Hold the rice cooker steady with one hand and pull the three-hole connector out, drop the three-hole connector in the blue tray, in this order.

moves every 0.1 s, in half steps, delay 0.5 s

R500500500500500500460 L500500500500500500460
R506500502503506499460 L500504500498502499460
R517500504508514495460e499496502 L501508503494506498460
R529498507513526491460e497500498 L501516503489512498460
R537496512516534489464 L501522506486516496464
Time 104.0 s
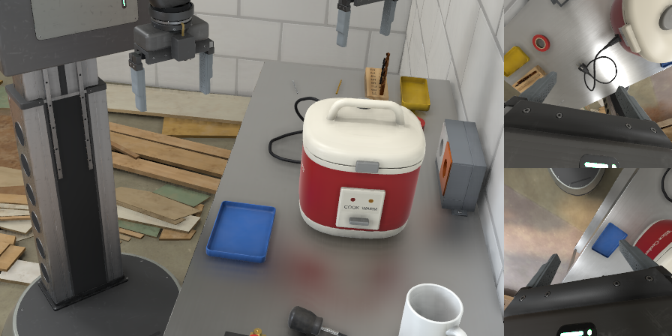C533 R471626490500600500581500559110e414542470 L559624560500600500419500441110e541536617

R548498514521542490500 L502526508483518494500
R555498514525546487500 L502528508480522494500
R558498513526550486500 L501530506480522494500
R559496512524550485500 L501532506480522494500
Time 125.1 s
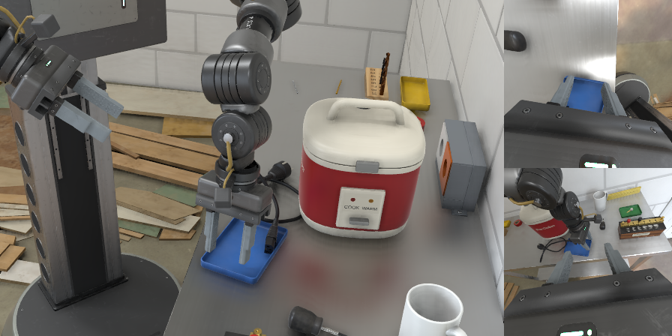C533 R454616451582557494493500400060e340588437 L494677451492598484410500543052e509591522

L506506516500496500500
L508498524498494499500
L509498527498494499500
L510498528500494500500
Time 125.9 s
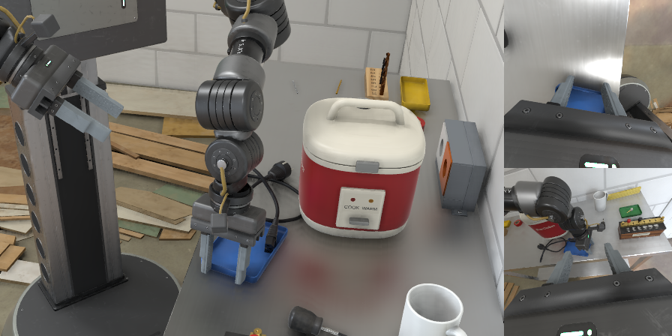C533 R454616451582557494493500400060e340588437 L494687452494598484408501539052e505599520

hold
hold
L499500502
hold
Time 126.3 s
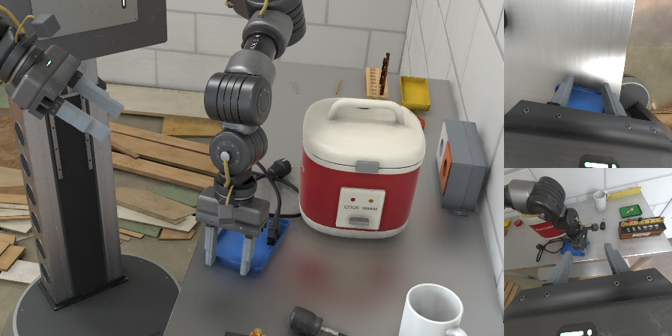C533 R454616451582557494493500400060e340588437 L495687456494599484407500536052e512599524

hold
L498484496
L495464492e493472496
L495444497e502456497
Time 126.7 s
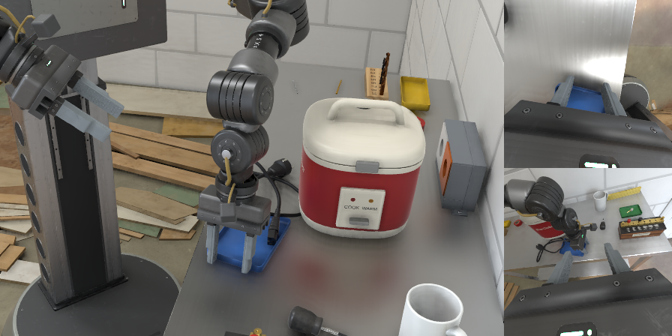C533 R454616451582557494493500400060e340588437 L496687457494598484406500535052e514599525

L496436509500500500518
L500426533
L505420555
L509414568e557434548
L508416569e547424549
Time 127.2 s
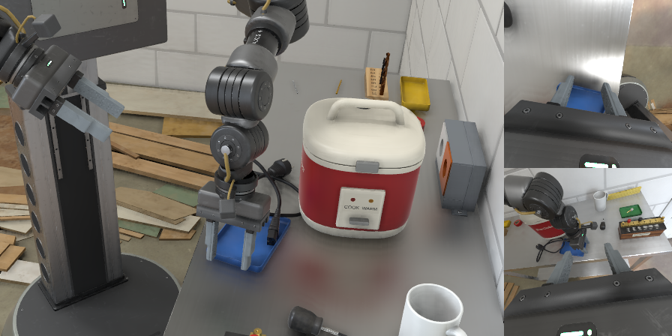C533 R455616451582557494493500400060e340588437 L495683456494598484406500535052e513596524

L505416570e539414554
L504418567e532418554
L505426563e529434552
L506438554e522452543
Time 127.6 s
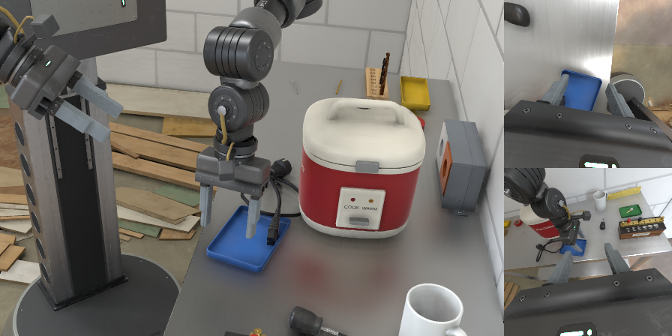C533 R454616451582557494493500400060e340587437 L495668462494598483406501535070e521586529

L506454539e512458534
R500500500 L503468528e503458525
L500484514e499472513
hold
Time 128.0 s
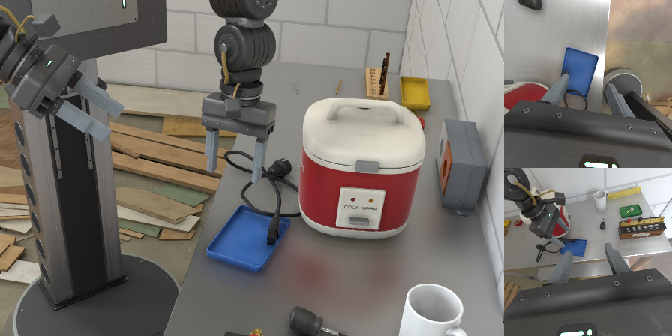C533 R454616451582557494493500400060e340588437 L497651477495598483406501535070e530569540

hold
L500500500
hold
hold
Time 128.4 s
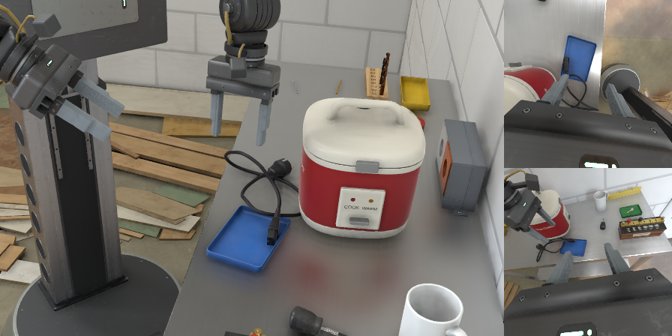C533 R455616451582557494493500400060e340588437 L498640486494598483406501535070e533559548

hold
hold
hold
hold
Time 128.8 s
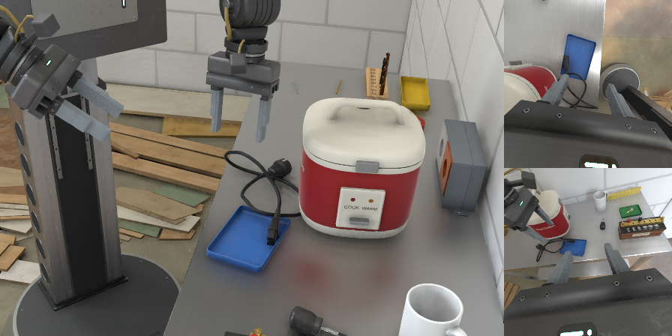C533 R454616451582557494493500400060e340588437 L498640486494599484406500535070e533558549

hold
hold
hold
hold
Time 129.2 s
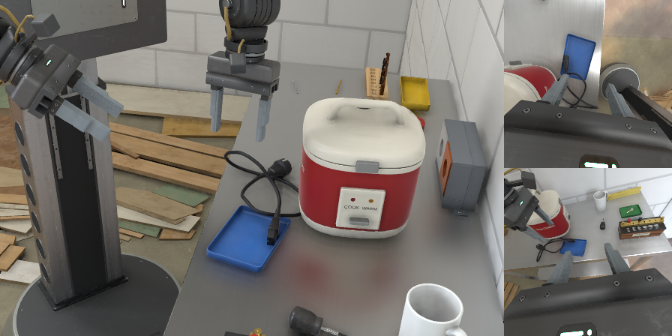C533 R454616451582557494493500400060e340588437 L497639486494599484406500535070e533558549

hold
hold
hold
hold
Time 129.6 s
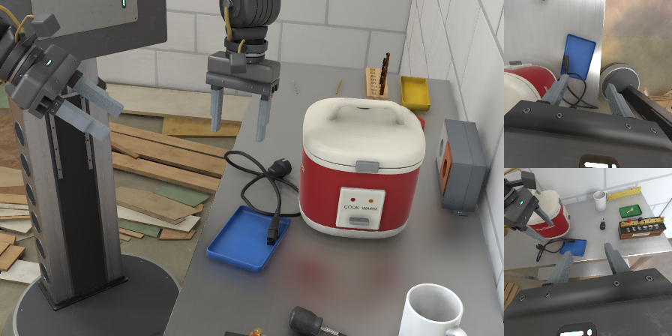C533 R454616451582557494493500400060e340588437 L498640486494599484406500535070e533558549

hold
hold
hold
hold
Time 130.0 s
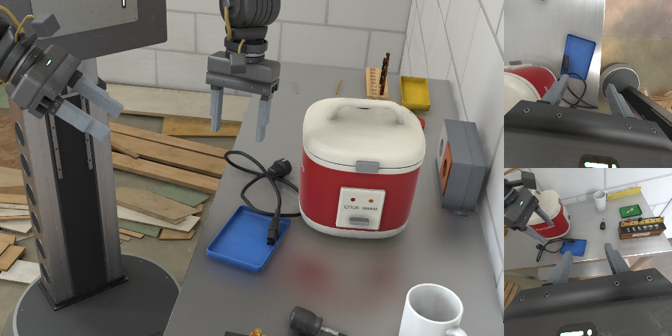C533 R454616451582557494493500400060e340588437 L498639486494599484406500535070e533558549

done
